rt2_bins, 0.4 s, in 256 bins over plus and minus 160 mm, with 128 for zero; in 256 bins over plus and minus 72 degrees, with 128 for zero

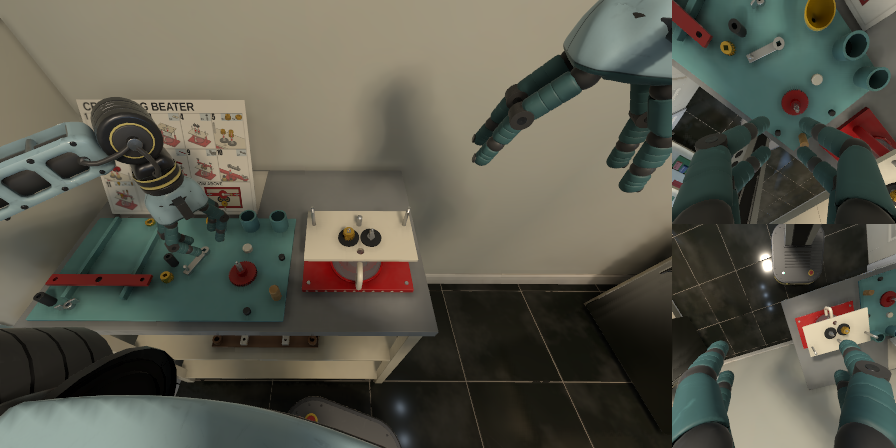R 403 -118 420, 0 0 -100, 0 100 0, 112, tips 19 -66 131, 19 66 131, -19 66 131, -19 -66 131. L 329 354 176, -2 -7 -100, 87 -49 1, 29, tips 18 23 131, 19 -23 131, -19 -23 131, -19 23 131. Base. Camera 125 25 585, 60 19 -78, 30 -95 0

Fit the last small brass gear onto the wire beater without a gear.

0 128 128 128 128 128 128 0 128 128 128 128 128 128 128 128 128 128 128 128 106 183 75 131 126 141 188 128 128 128 128 128 128 128 128 128 128 128 128 128 128 128
